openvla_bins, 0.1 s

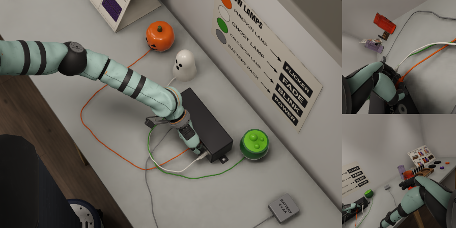R -113 418 1321, 24 -62 74, 96 28 -8, 81, tips 13 -10 103, 18 89 104, 3 90 105. L 71 96 1722, 23 29 93, -57 -73 37, 0, tips 18 -31 89, 16 -49 91, 6 -37 52. Base. Camera 1641, -1 -41 -91

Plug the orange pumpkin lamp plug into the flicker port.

128 128 128 128 128 128 255 128 128 128 128 128 128 128 128 128 127 129 128 128 128 128 0 128 128 128 128 128 128 128 128 128 128 128 128
